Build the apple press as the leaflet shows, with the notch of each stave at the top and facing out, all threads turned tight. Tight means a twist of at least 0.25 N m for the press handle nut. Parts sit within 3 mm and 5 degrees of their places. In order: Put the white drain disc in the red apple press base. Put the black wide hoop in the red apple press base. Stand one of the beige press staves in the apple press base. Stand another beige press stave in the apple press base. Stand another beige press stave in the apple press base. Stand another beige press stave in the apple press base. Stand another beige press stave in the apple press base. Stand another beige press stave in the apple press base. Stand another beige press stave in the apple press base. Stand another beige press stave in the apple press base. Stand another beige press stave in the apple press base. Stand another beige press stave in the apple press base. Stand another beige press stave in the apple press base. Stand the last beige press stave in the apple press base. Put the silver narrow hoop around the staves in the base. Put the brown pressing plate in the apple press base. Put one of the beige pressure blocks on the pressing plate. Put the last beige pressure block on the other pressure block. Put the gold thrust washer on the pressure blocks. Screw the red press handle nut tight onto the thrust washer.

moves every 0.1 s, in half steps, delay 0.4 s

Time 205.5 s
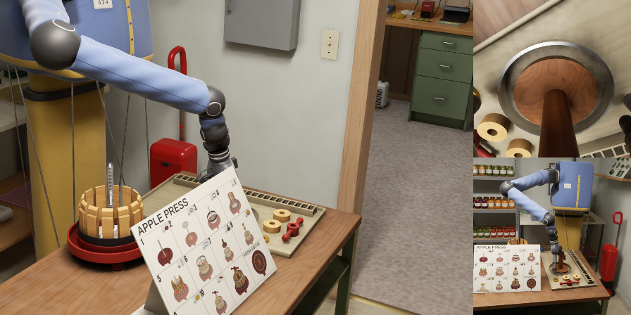C521 R503713706520597517442498581152t500399671i515600672m485600673e393584656

hold
hold
hold
hold
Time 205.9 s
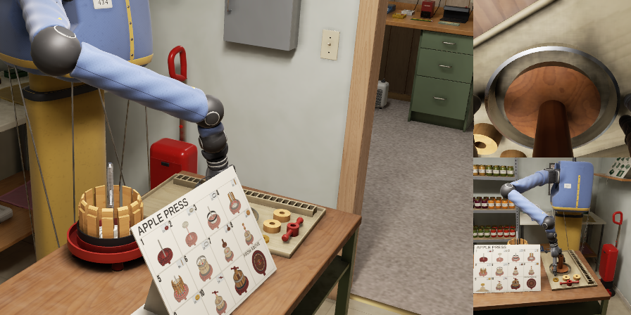C521 R502720706520596518440498580152t500399671i515600672m485600673e394588657

Rt500503502i500497502m500495503
Rm500494504
Rt500503502i500496502m500494503
Rt500503502i500496502m500493503
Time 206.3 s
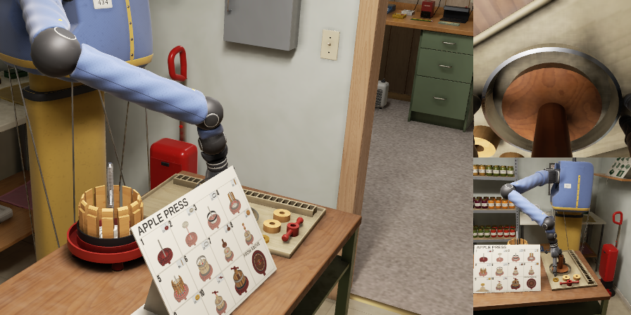C521 R502720707520596517440498580152t500399671i515600672m485600673e394588657

R499498502t500503502i500497502m500498501
Rt500503502
Rt500499499i500497502
Rt500498499i500496503
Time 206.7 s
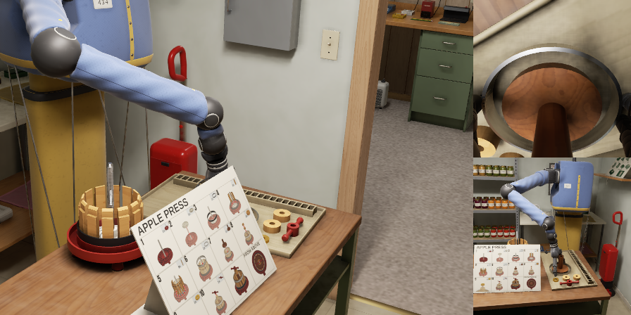C521 R502720707520596517440498580152t500402673i515596674m485595676e394588657

Ri500495502m500499500
Ri500493502
Ri500492502
Ri500496502
Ri500495502m500501500
Ri500494502
Rt500518507i500485505m500489504
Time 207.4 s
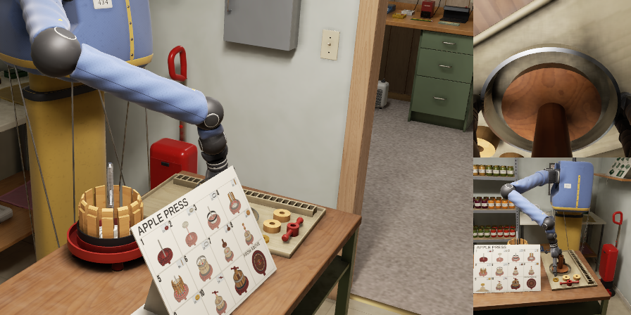C521 R502720707520596518440497580152t500401673i515593677m485594676e394588657

Rt500534511i500473508m500476508
Rt500546510i500461508m500467508
Rt500544510m500467508
Ri500461507m500466508
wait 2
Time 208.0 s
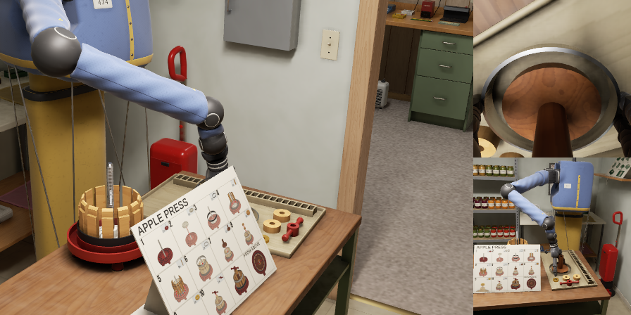C521 R502720707519596518440497580152t500406675i515590677m485592677e394588657

R501498503
R501490503
R501466503
R499436502
R497404503498502499500e485444487
R491386501500504500500
R486374497500506500500
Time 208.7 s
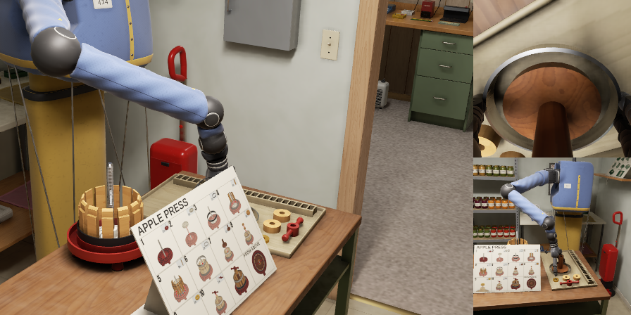C521 R502720707520596518440498580152t500407676i515590677m485592677e394588657

R477372494500506500500
R465374490500506500500e453434482
R452380486501508503500
R437388481501508503500
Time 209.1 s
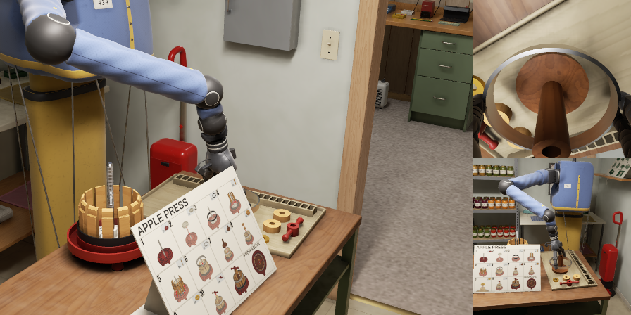C521 R501703706521596517442499581152t500407676i515590677m485592677e391578654

R420400475501508503500e405450481
R405418470501508503500t500542509i500461507m500465508e395458486
R398430466502508501500e383468490
R390448463501508503500e370484490
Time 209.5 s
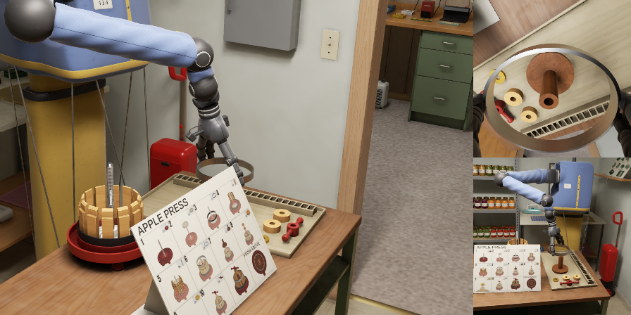C521 R495678704522596515446499584152t500407676i515590677m485592677e380565651

R390448457500510500500e365484499
R387456453499510502500e363488505
R388460450501508503500e365496512
R396452440501508503500e372498516
